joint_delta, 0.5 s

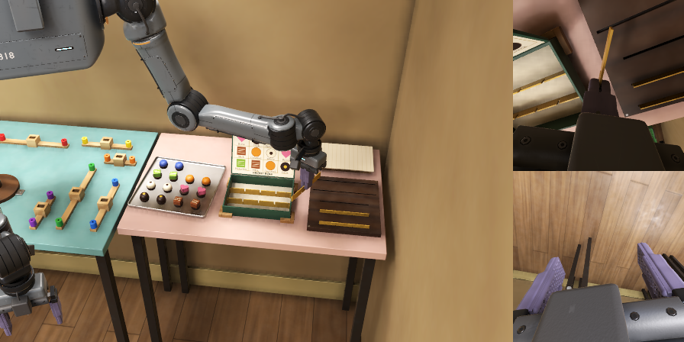R joints 29 -8 -11 66 -10 -96 24, 575 -96 122, 0 0 -100, 0 -100 0, 94. L joints 4 14 50 82 38 -97 34, 257 658 82, -2 2 -100, 84 55 -1, 1. Torso joints 582. Base. Camera 1431 151 1131, -75 23 -62, 29 96 0

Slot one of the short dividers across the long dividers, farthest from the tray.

L418462431602627457664499 B500500500
